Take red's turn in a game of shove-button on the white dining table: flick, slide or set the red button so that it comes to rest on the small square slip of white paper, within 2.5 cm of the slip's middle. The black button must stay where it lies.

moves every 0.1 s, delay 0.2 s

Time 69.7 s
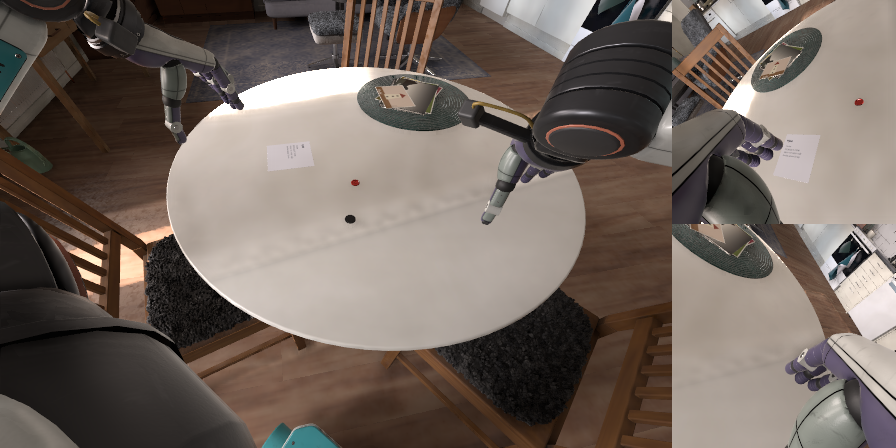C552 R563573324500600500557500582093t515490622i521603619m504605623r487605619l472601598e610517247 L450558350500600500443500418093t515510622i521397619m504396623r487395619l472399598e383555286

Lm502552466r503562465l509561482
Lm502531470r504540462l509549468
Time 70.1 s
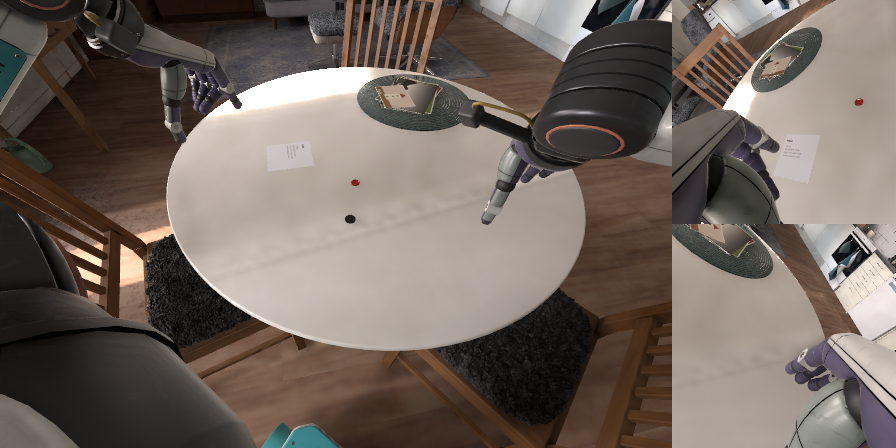C552 R563573324500600500557500582093t515490622i521603619m504605623r487605619l472601598e610517247 L450558350500600500443500418068t515510622i516397619m505457599r490459600l477452596e383555286

hold
L504503501t500496500i500503501r500501497l501501497
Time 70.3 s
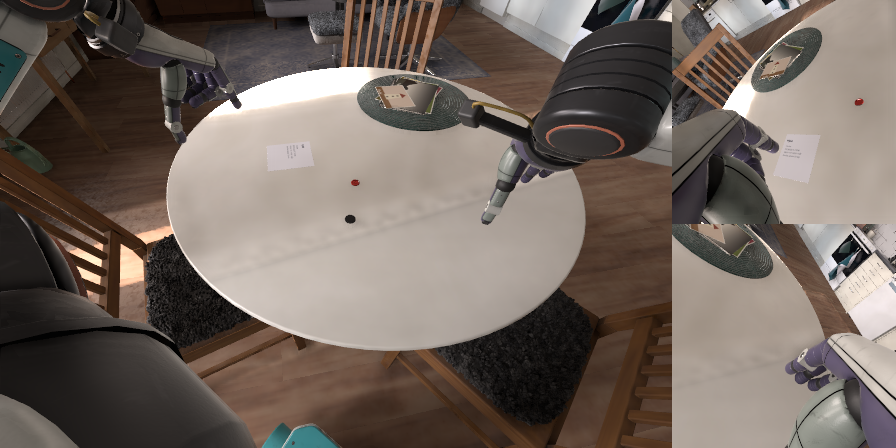C552 R563573324500600500557500582093t515490622i521603619m504605623r487605619l472601598e610517247 L450558350500600500443500418065t515510622i516397619m506463589r491468582l481466575e383555286

L511507504t500492500i500506502
L520513507t500490500i500509503l501500499
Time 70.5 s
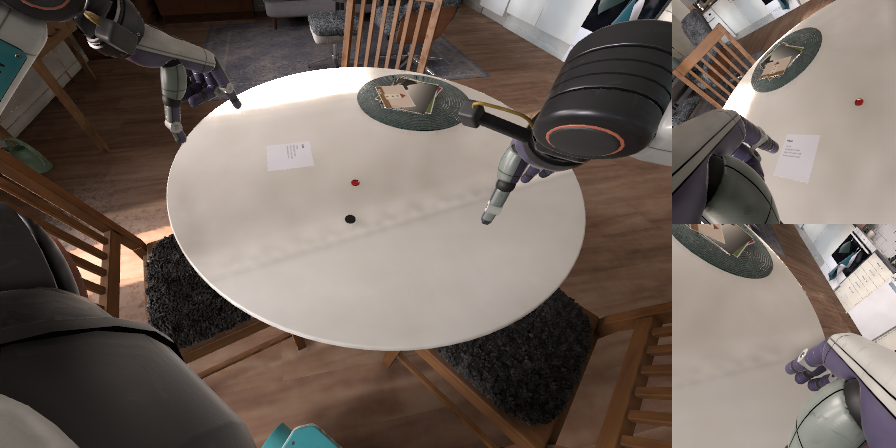C552 R563573324500600500557500582093t515490622i521603619m504605623r487605619l472601598e610517248 L450558350500600500443500418065t515510622i516397619m506463587r491468580l481468572e383555286

R500499499 L527518510t500489500i499510503
L533522512t500490496i499510497
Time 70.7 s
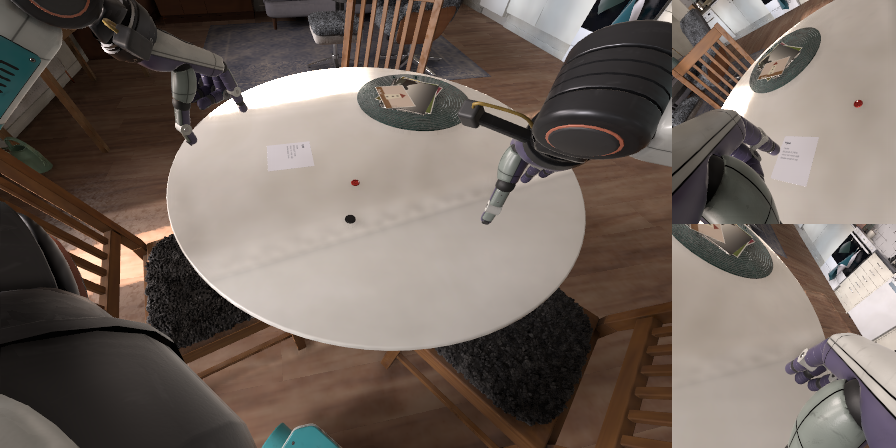C552 R563573324500600500557500582093t515490622i521603619m504605623r487605619l472601598e610518248 L454561352500600500443500418057t515505622i516401620m507463587r491469579l481468571e384554287

L537525513t500489489i499511491
L540527514t500490487i501511485
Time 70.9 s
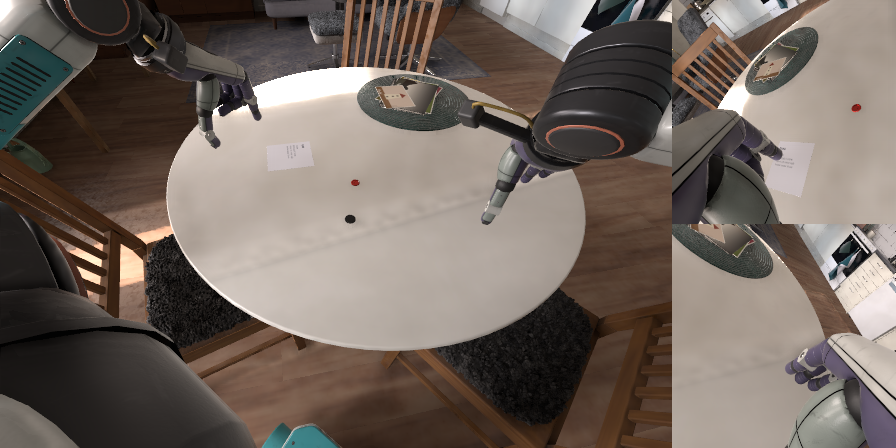C552 R563573324500600500557500582093t515490622i521603619m504605623r487605619l472601598e610517248 L460565354500600500443499418048t515498622i515407622m507463587r491469578l482468571e384551290

L541527515t501491488i502510486
R500500500 L540527515t501491492i502510491
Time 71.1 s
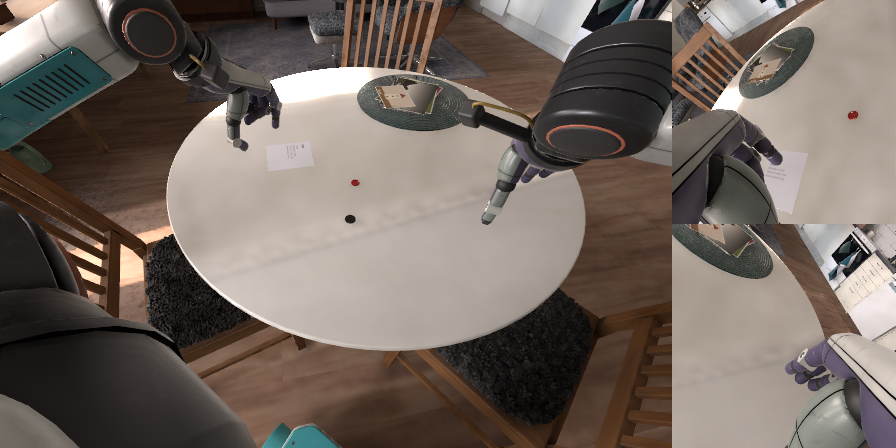C552 R563573324500600500557500582093t515490622i521603619m504605623r487605619l472601598e610517247 L469571357499600499443499418036t515490616i515415616m507463587r491469578l482468571e385546296

L539527515t501494496i501504496
L540527515t500495497i500503499e541444541
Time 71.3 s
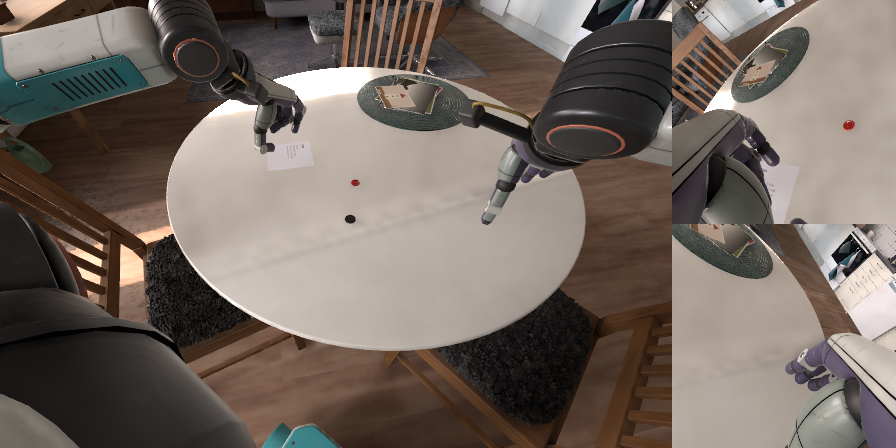C552 R563573324500600500557500582093t515490622i521603619m504605623r487605619l472601598e610517247 L478577360499600499443499418028t516485608i516421607m507463587r491469578l482468571e388536304

L540526515t500497499e549460539
L541527515t500496499i501505499m500501499r500500498l501500499e553474536
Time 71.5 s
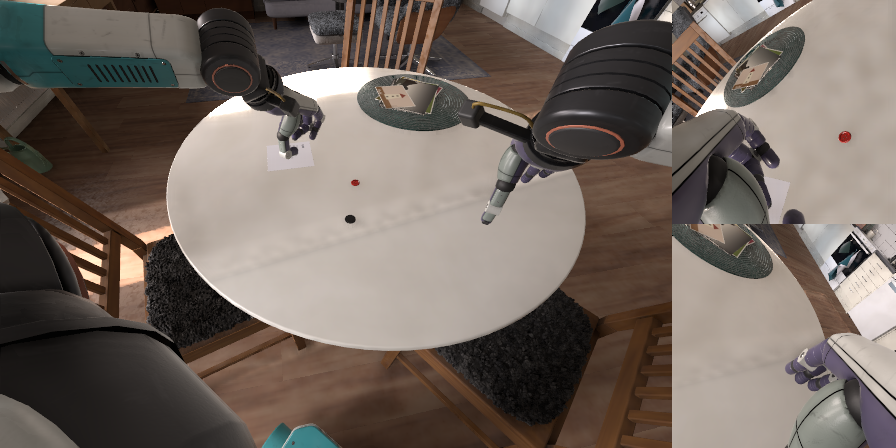C552 R563573324500600500557500582093t515490622i521603619m504605623r487605619l472601598e610517248 L486583364499600499443499418022t517481606i517425605m507463587r491469578l482468571e394522313

L540527515t500499499i500501500m499500500r500500499l501500500e553489532
L536529512t500498500i500502500e549496526
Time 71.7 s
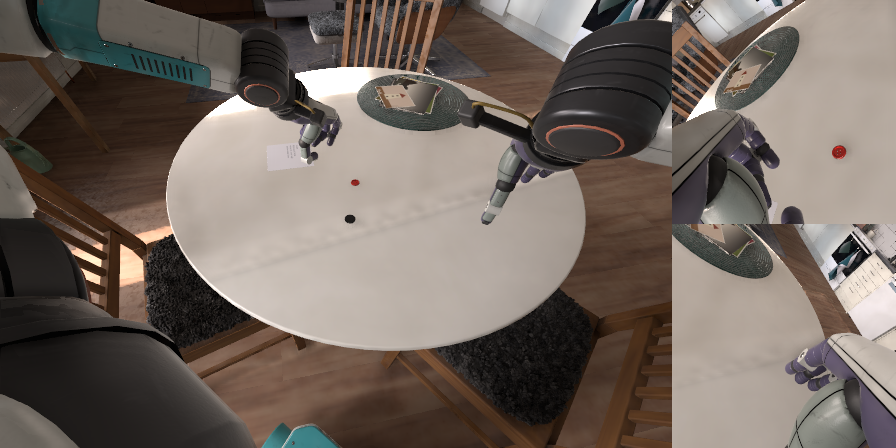C552 R563573324500600500557500582093t515490622i521603619m504605623r487605619l472601598e610517247 L495589367499600499443499418019t516479605i517425605m507463587r491469578l482468571e405512322

L529529509t501493498i501506498m500501497r500501497l501500498e545497520
L519526506t500499500i500501500m501500500r499500500l500500501e536500514
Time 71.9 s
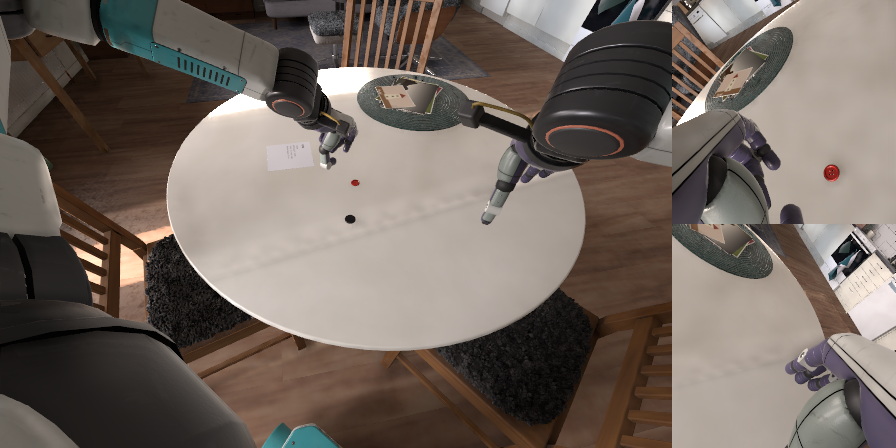C552 R563573324500600500557500582093t515490622i521603619m504605623r487605619l472601598e610517248 L504596370499600499443499418017t516477604i517427605m506464586r491469578l482468570e417509329

L510523504t501496499i501504499m501501498r500500498l501500499e524503509
L504519502t500503501i499497502m500499502r500499501l500499502e517504506
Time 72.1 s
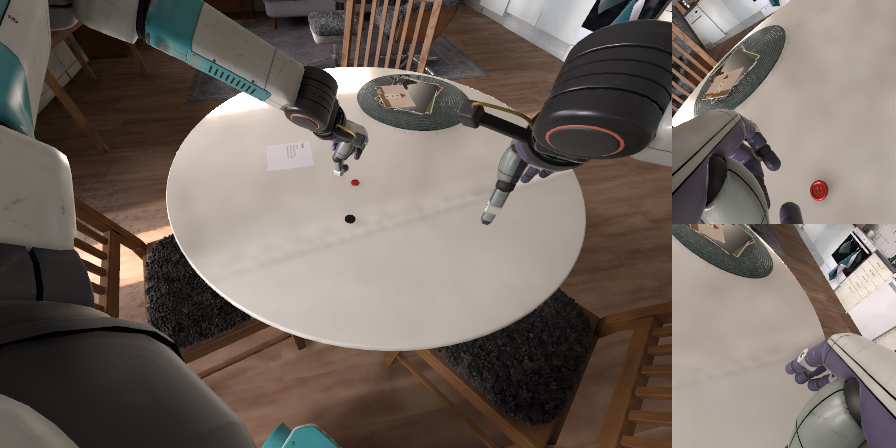C552 R563573324500600500557500582093t515490622i521603619m504605623r487605619l472601598e610517247 L509602372499600499443499418012t517474604i518430604m506464585r491469577l482468569e428508334

L502514500r500500501e511504504
L500507500e505504502
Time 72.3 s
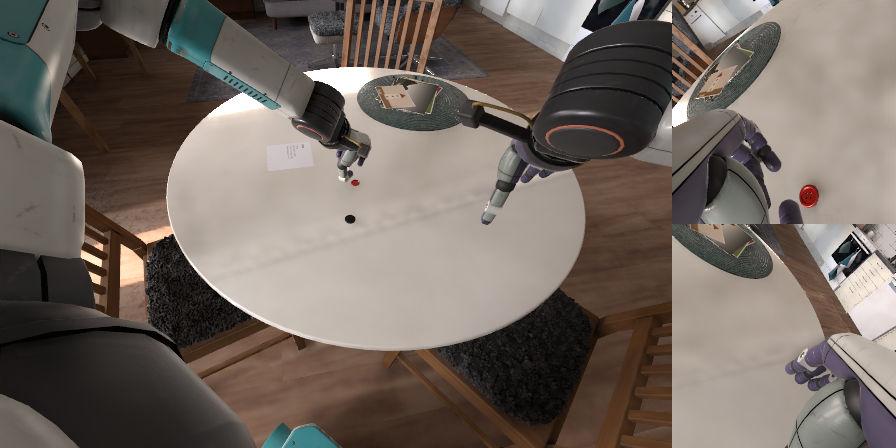C552 R563573324500600500557500582093t515490622i521603619m504605623r487605619l472601598e610517248 L511608373500600499443499418011t517474604i518430604m507464585r491469577l482468569e434508336

Lt500502500i500499500e500500500
hold
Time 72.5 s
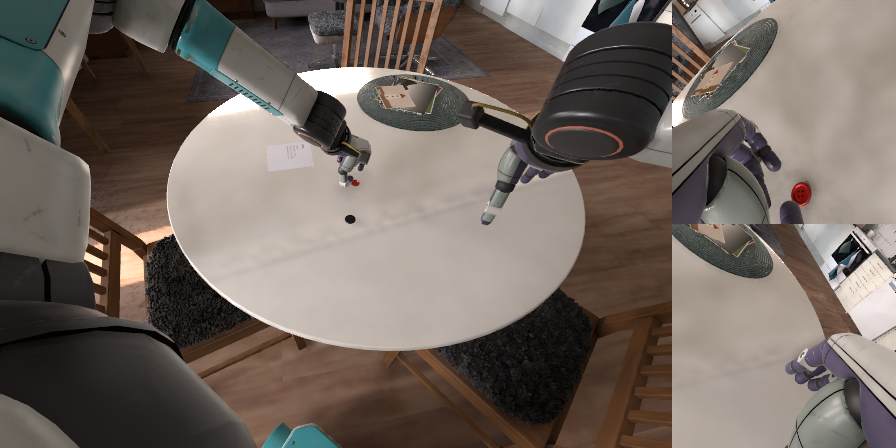C552 R563573324500600500557500582093t515490622i521603619m504605623r487605619l472601598e610518247 L511611373500600499443499418014t517476604i517428605m506464586r491469578l481468570e436509337

Ll501500500
hold
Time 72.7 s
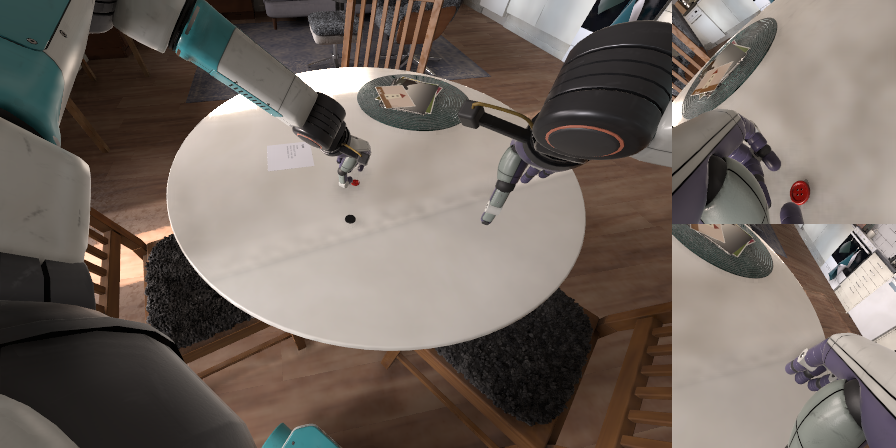C552 R563573324500600500557500582093t515490622i521603619m504605623r487605619l472601598e610517247 L511610373500600500443500418016t517476604i517428605m506464587r491469579l481467571e436509337

hold
L500501499
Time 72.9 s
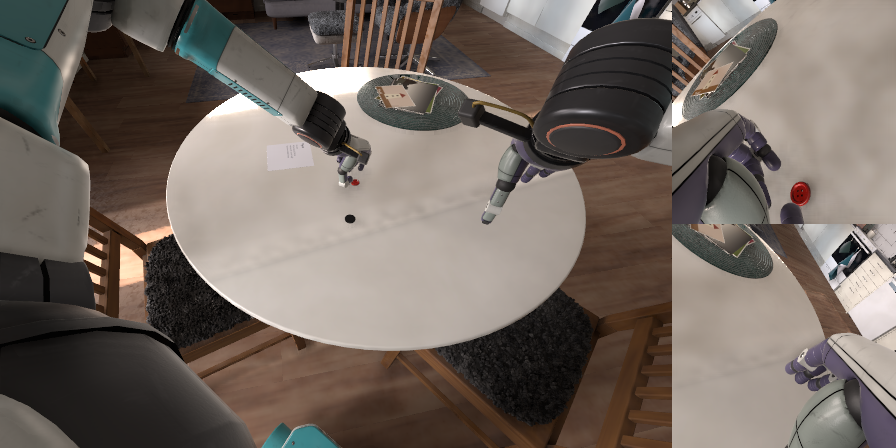C552 R563573324500600500557500582093t515490622i521603619m504605623r487605619l472601598e610517248 L511610373500600500443500418016t517477604i517428605m506464587r491469579l482468570e436509337

L501502498
L501503498
L500504498
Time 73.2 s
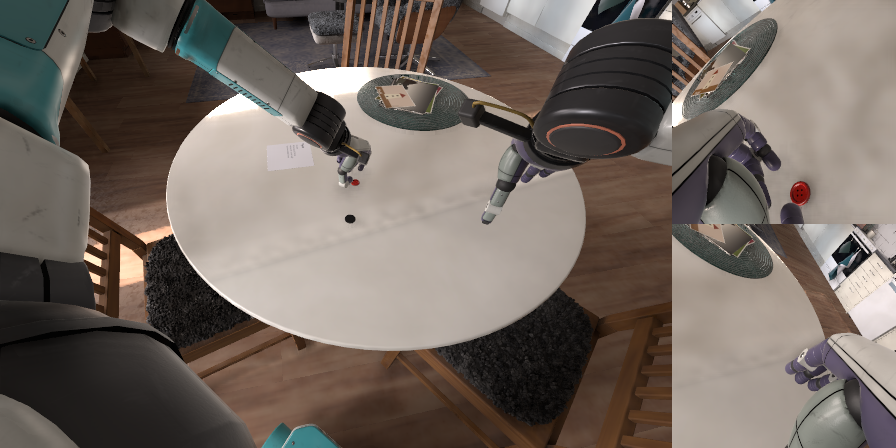C552 R563573324500600500557500582093t515490622i521603619m504605623r487605619l472601598e610517247 L511610373500600500443500418016t517477604i517428605m506464587r491469579l482468570e436509337

L500504499
L500504500
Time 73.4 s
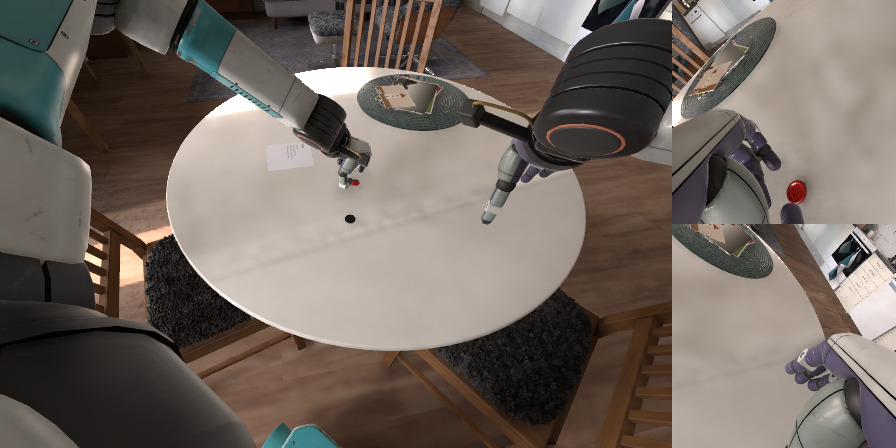C552 R563573324500600500557500582093t515490622i521603619m504605623r487605619l472601598e610517247 L511611372500600500443500418016t517477604i517428605m506464587r491469579l482468570e437510337

L500505500e504499501
L500505499e506497501
